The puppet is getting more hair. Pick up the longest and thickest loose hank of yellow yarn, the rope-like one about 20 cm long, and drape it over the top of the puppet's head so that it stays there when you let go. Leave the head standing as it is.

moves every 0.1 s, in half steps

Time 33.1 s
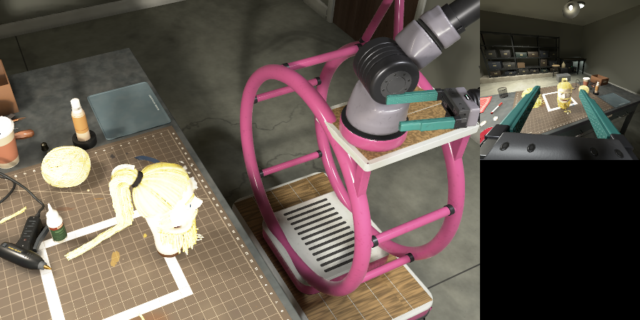C543 R574660453400507495495507600080e672613537

R499498502
R492498500499500498500
R481500499499500496497
R462502495500500494500
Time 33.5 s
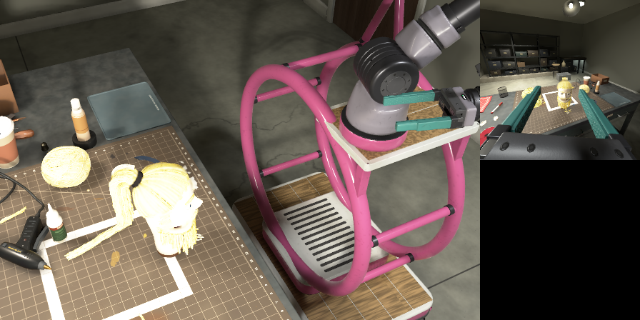C543 R572660453401509494495507600077e671612536

R443504494502500491497
R421506491501500487500
R402506490502498485497
R392508491502498483500
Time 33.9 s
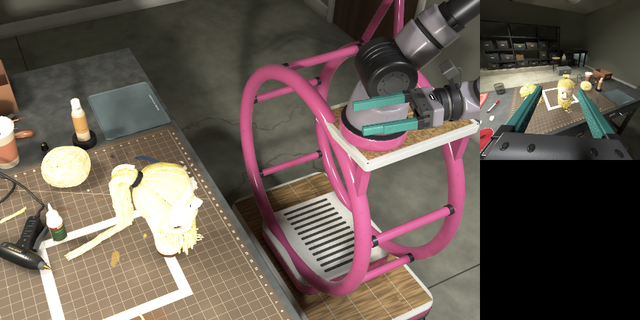C543 R554662450402518494495506600071e664605528

R391512493502496483497
R392514497502496483500
R393514501502496483496
R392516505502494485500
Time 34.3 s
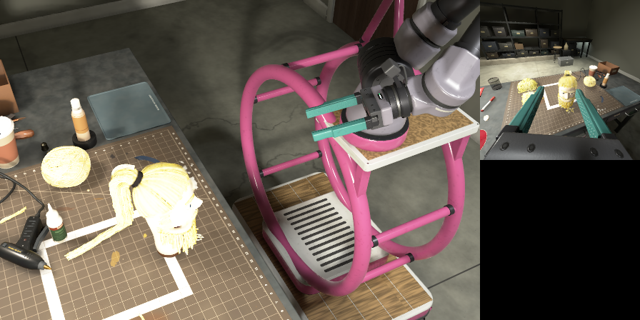C543 R532665450405530493494505600064e650596517

R393518511502494485497
R397522516502492485500
R398524520502492485497
R399526526503490487500
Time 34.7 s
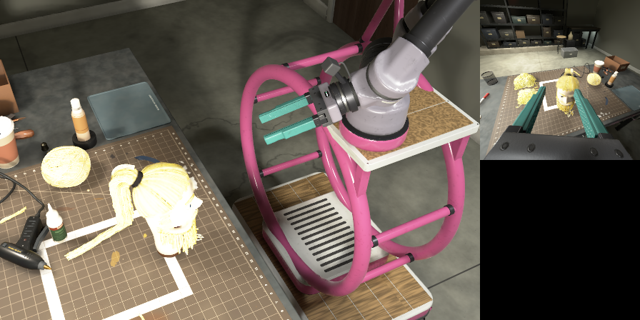C543 R510670453409541489489504599058e633589508

R400526530501490487497
R404530537501488487500
R408532542503488489500
R412534550504486491500
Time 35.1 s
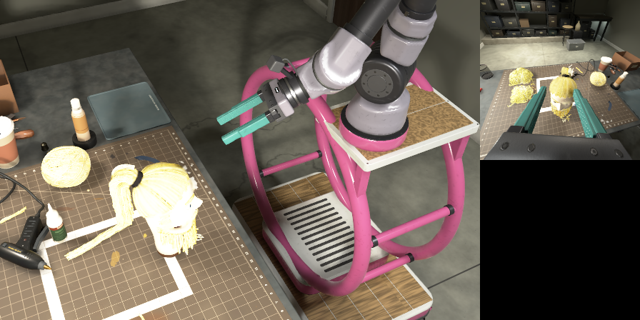C543 R489677460414549483482503598055e606580511

R417536555502486491495
R423540561502484493500
R428542566503484495500e390506570
R436542566503484495500e409512563
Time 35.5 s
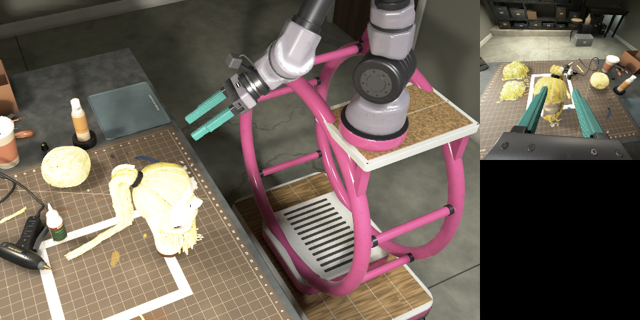C543 R473686473420554474471503596050e577579528

R445540560503484495500e410518577
R447540559503484497496e396534618
R445544558501484498500e383558654
R438552555501482496500e384580666
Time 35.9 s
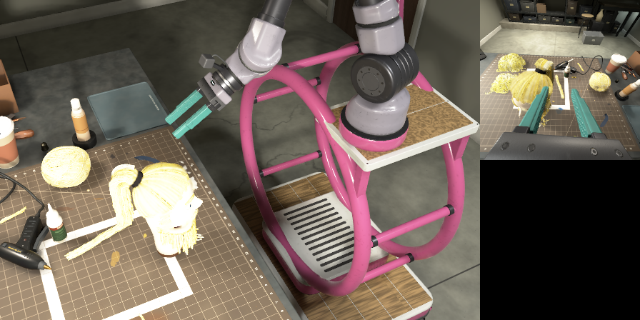C543 R461696485425557466461502592046e555586551

R436560548503480495500e392596650
R434568540505480495497e403602622
R435576527505478495500e410600589
R436580517505478495500e416600565
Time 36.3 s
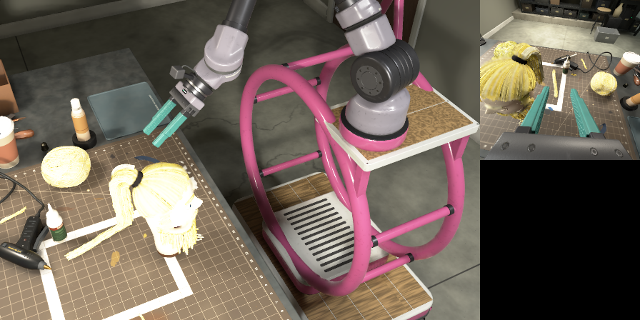C543 R447712492433561457447501585043e535606577

R437584504505480495500e417602548
R440584493503480495500e420602533
R443586480505480495500e421598514
R447586472505482497497e424590495
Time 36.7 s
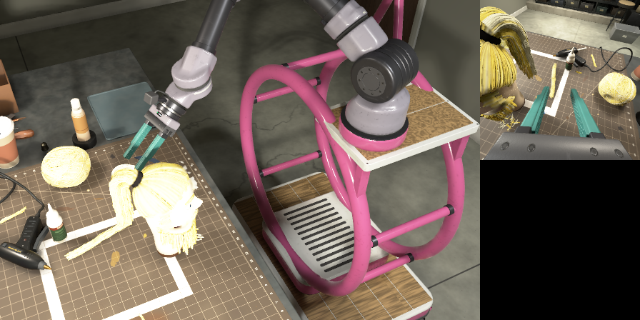C543 R434730489442565451435501576043e518627584

R451584461505482497500e427578471
R454582456505484497500e431570458
R459578453505486497500e437558446
R465572453503486497500e445548438
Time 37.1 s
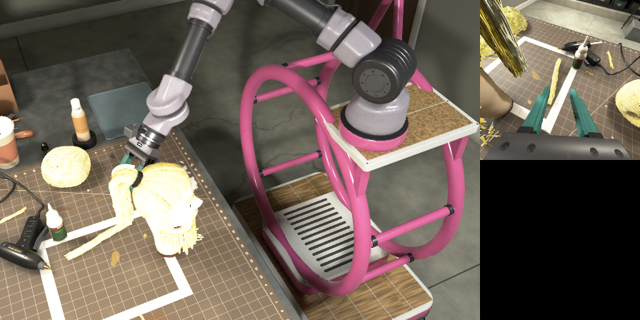C543 R424748480450568447427500568040e503642577

R472558458503488497500e456536441
R479544466503492497500
R486528477502496499500
R492516484502498499500
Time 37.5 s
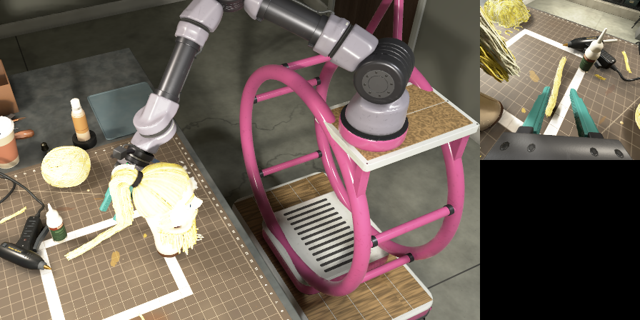C543 R420757473454570445423500564040e496649567

R497508495
R499500498
hold
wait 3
R502494501
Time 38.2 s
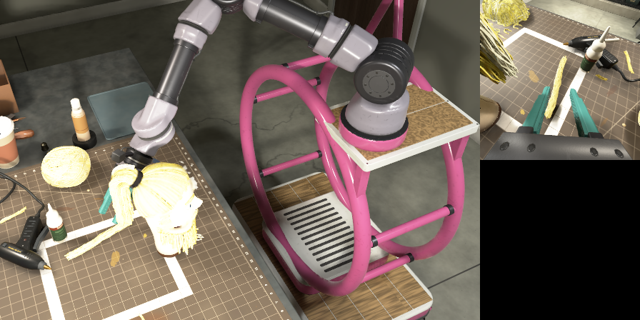C543 R420758473454570446423500564040e495649565

R503494503
hold
hold
hold
R498504494
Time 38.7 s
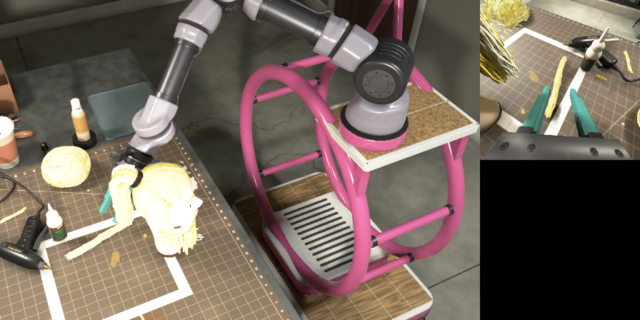C543 R420757473454570446423500564040e495649565

R492512486
R485524475
R479530468
R480530470
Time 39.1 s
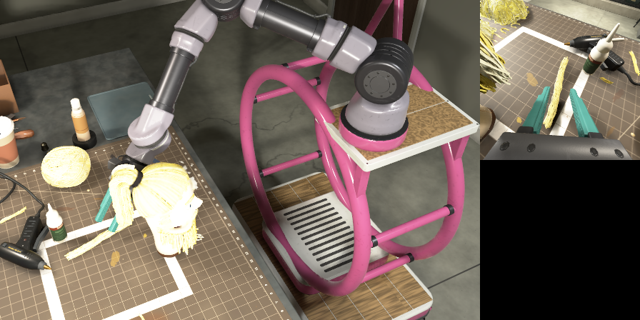C543 R417762468455571446423500564040e492653560

R483524475
R488518485
R493512489
R497504495
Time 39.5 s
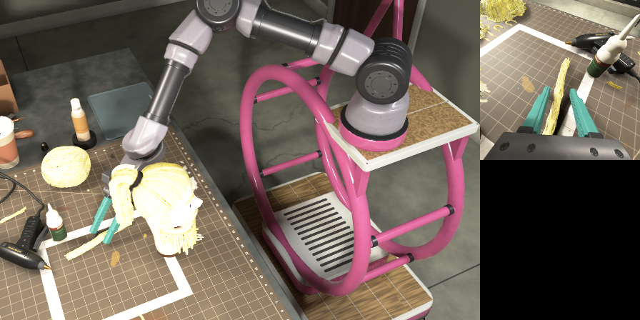C543 R414767464454570446423500564040e489658556

hold
hold
R501498504498500501460
hold
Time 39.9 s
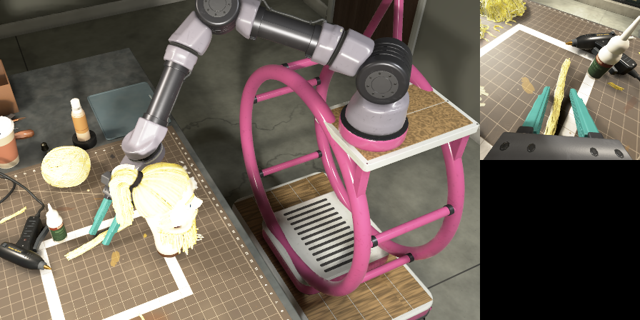C543 R413767463454570445423500564040e489659556

R502498501
hold
hold
hold
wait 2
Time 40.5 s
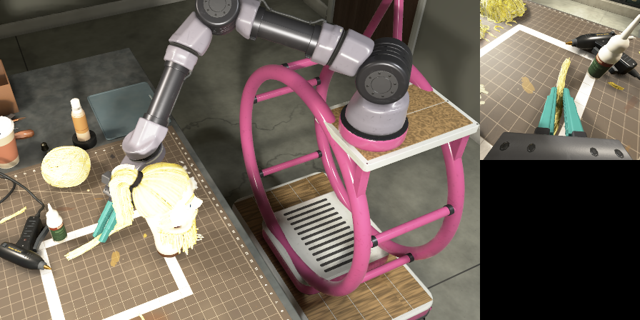C543 R414767463454570445423500564012e489659557

R501486502500498500500
R499472504
R500452506500496500500
R500436508500494500500
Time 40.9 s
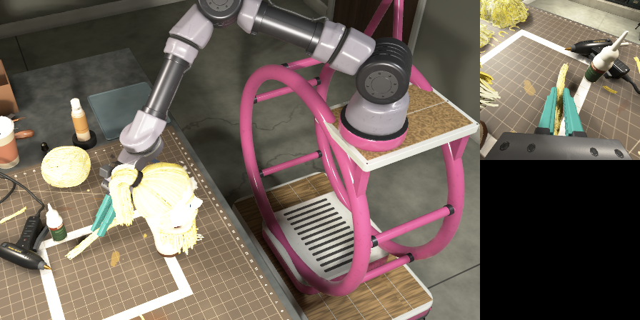C543 R413760464455570444422500562012e490654555

R499416511498492501500
R499400513498492501500
R502392514498492501500
R503386510498490501500
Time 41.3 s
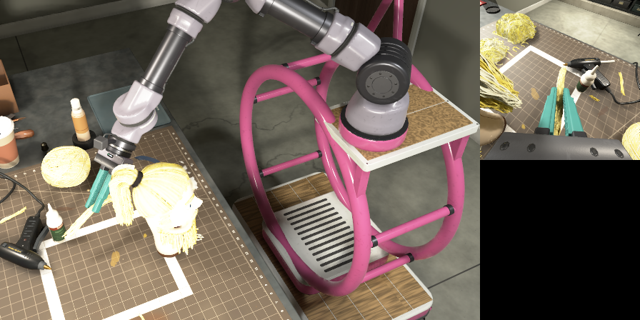C543 R413740466458569441418500558012e497636552

R504386509498488501500
R508384508498488501500
R512386507498488501500e547432484
R516386504498488501500e548438487
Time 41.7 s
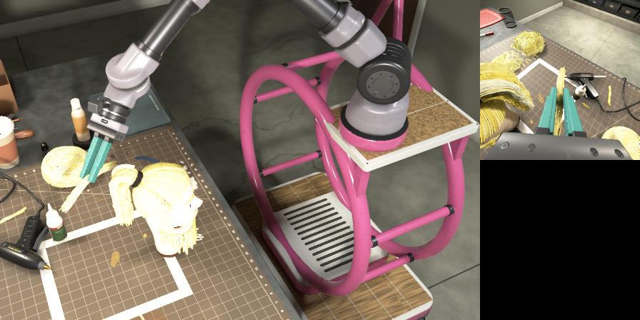C543 R415716468463568437414501551012e507619547

R526390497498486501500e549444489
R539394492498484501500e550446493
R556404485498482501500e551448499
R574418481498480501500
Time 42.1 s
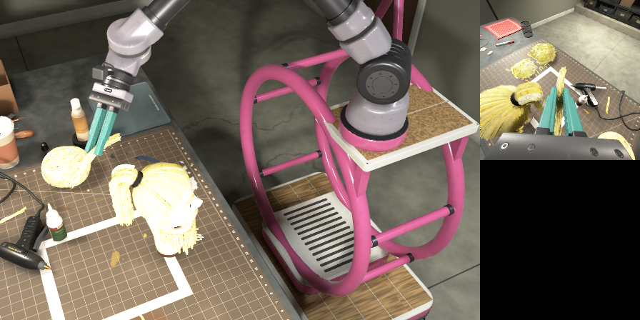C543 R424696465470567432408500540012e518607545

R593440476498478501500
R605462475500478500500
R609488476500480500500
R606508479500482500500e537478515
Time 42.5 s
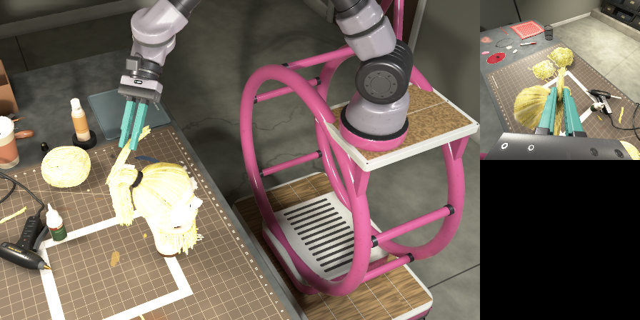C543 R445690460480567428404500527012e530598546

R593526484500486500500
R574538489500490500500
R547540492500492500500
R524536498
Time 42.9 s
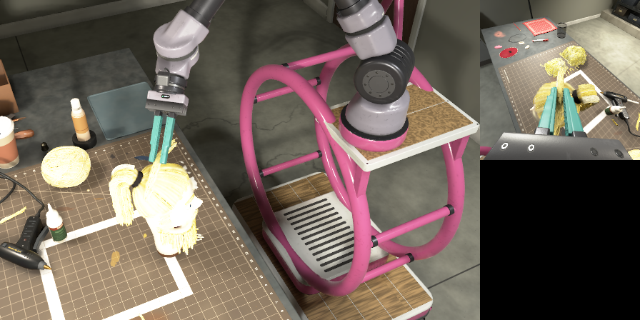C543 R458698457485567427402500520012e532597549

R510528499
R506520500
hold
R502500501
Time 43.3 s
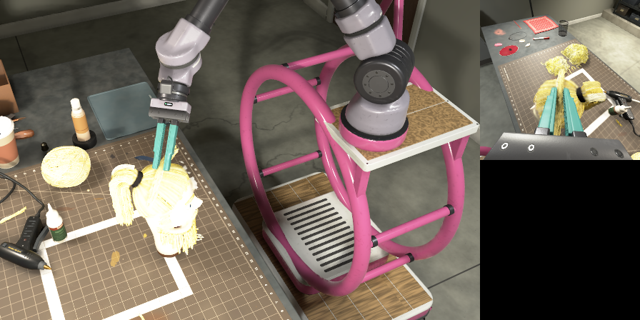C543 R459701457485567427402500520012e530599550

R501498502
hold
hold
hold
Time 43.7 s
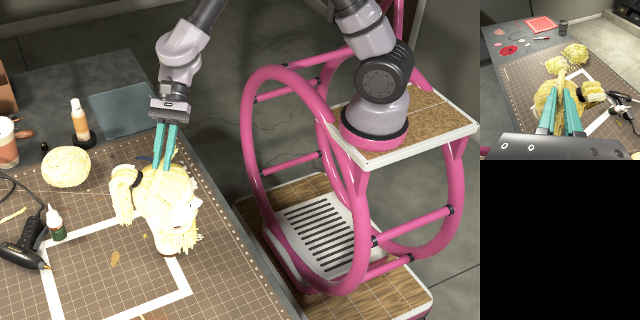C543 R459701457485567427402500520012e530599550

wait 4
R502498501500500500524
hold
hold
hold
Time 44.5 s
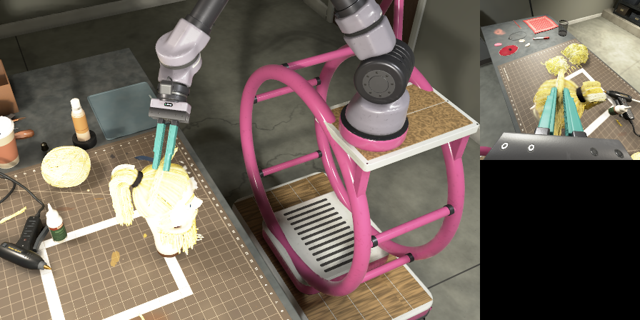C543 R459702457485567427402500520026e530599550

hold
hold
R501494504
R502486508
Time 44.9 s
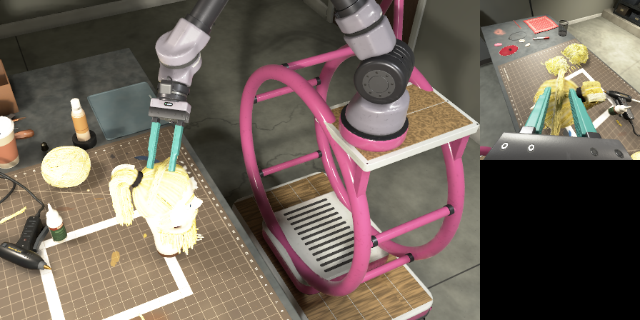C543 R459701457485567427402500520036e530599550

R504476514498500501509
R506460523
R509444535500500500517e545474505
R512428546
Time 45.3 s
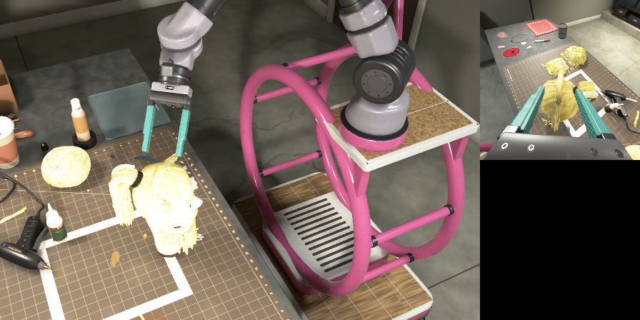C543 R460692462485567427402500520062e536595551

R513424557500500500513
R512430553e564466483
R510442545500500500505e553472472
R508460531e537480474
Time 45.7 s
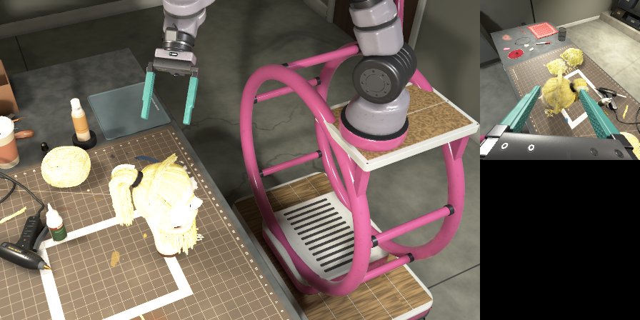C543 R462679472485567427402499520080e550587548

R506474521e521490484
R503488512e506496492
R502494506
hold
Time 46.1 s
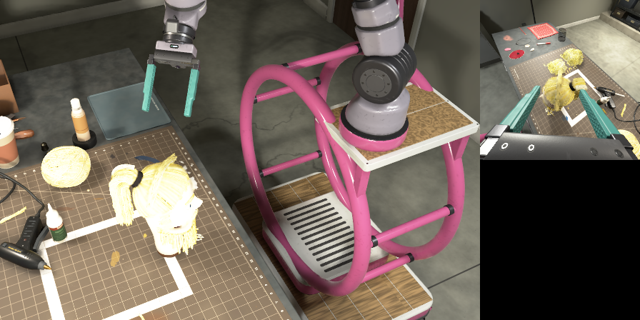C543 R463677474485567427402500520080e553586546

hold
hold
hold
hold
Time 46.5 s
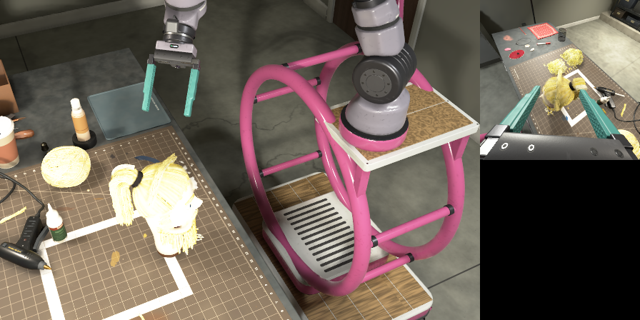C543 R463677474485567427402500520080e553586546

hold
hold
hold
hold
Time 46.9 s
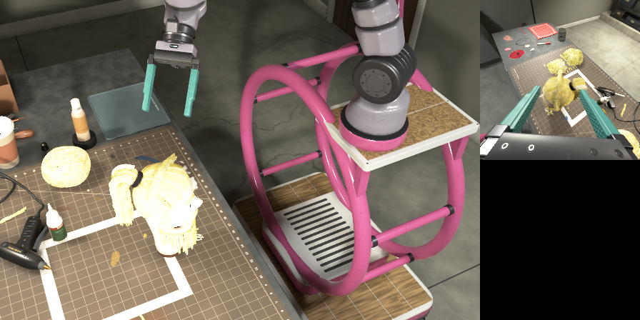C543 R463677474485567427402500520080e553586546

done
